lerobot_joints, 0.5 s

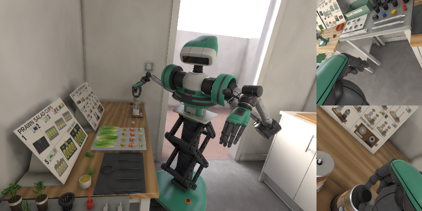R joints -44 5 92 129 73 -83 -20, 67 -577 952, 1 0 -100, 85 -53 1, 18, tips 13 23 125, 17 66 126, 7 45 72, -10 41 63, -22 40 57. L joints -6 56 43 134 67 -97 18, 371 386 1064, 0 0 -100, -100 0 0, 96, tips 15 12 123, 21 -106 124, 4 -106 125, -13 -107 122, -28 -104 102. Torso joints 270. Base. Camera 1052 570 1397, -71 -62 -33, -68 73 10
{"right_j1.pos": -43.9, "right_j2.pos": 5.5, "right_j3.pos": 92.2, "right_j4.pos": 128.6, "right_j5.pos": 73.2, "right_j6.pos": -83.4, "right_j7.pos": -19.9, "right_grip.pos": 18, "right_thumb_x.pos": 12.7, "right_thumb_y.pos": 23.1, "right_thumb_z.pos": 125.2, "right_index_x.pos": 17.3, "right_index_y.pos": 66.5, "right_index_z.pos": 126.1, "right_middle_x.pos": 6.7, "right_middle_y.pos": 44.7, "right_middle_z.pos": 71.6, "right_ring_x.pos": -9.6, "right_ring_y.pos": 41.4, "right_ring_z.pos": 63.4, "right_little_x.pos": -21.7, "right_little_y.pos": 39.8, "right_little_z.pos": 57.4, "left_j1.pos": -6.0, "left_j2.pos": 56.0, "left_j3.pos": 42.8, "left_j4.pos": 134.0, "left_j5.pos": 67.0, "left_j6.pos": -97.5, "left_j7.pos": 17.8, "left_grip.pos": 100, "left_thumb_x.pos": 15.1, "left_thumb_y.pos": 12.0, "left_thumb_z.pos": 123.1, "left_index_x.pos": 21.1, "left_index_y.pos": -105.7, "left_index_z.pos": 124.2, "left_middle_x.pos": 4.0, "left_middle_y.pos": -106.2, "left_middle_z.pos": 125.3, "left_ring_x.pos": -12.5, "left_ring_y.pos": -106.9, "left_ring_z.pos": 121.5, "left_little_x.pos": -28.1, "left_little_y.pos": -104.4, "left_little_z.pos": 102.2, "t1.pos": 270.1, "forward.pos": 0.0, "left.pos": 0.0, "turn_left.pos": 0.0}

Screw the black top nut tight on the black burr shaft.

{"right_j1.pos": -43.9, "right_j2.pos": 5.5, "right_j3.pos": 92.1, "right_j4.pos": 128.6, "right_j5.pos": 73.1, "right_j6.pos": -83.4, "right_j7.pos": -19.9, "right_grip.pos": 0, "right_thumb_x.pos": 3.7, "right_thumb_y.pos": 37.5, "right_thumb_z.pos": 124.2, "right_index_x.pos": 27.3, "right_index_y.pos": 52.1, "right_index_z.pos": 124.0, "right_middle_x.pos": 6.7, "right_middle_y.pos": 44.7, "right_middle_z.pos": 71.6, "right_ring_x.pos": -9.6, "right_ring_y.pos": 41.4, "right_ring_z.pos": 63.4, "right_little_x.pos": -21.5, "right_little_y.pos": 39.8, "right_little_z.pos": 57.4, "left_j1.pos": -6.0, "left_j2.pos": 56.0, "left_j3.pos": 42.8, "left_j4.pos": 134.0, "left_j5.pos": 67.0, "left_j6.pos": -97.5, "left_j7.pos": 17.8, "left_grip.pos": 100, "left_thumb_x.pos": 15.1, "left_thumb_y.pos": 12.0, "left_thumb_z.pos": 123.1, "left_index_x.pos": 21.1, "left_index_y.pos": -105.7, "left_index_z.pos": 124.2, "left_middle_x.pos": 4.0, "left_middle_y.pos": -106.2, "left_middle_z.pos": 125.3, "left_ring_x.pos": -12.5, "left_ring_y.pos": -106.9, "left_ring_z.pos": 121.5, "left_little_x.pos": -28.1, "left_little_y.pos": -104.4, "left_little_z.pos": 102.2, "t1.pos": 270.1, "forward.pos": 0.0, "left.pos": 0.0, "turn_left.pos": 0.0}
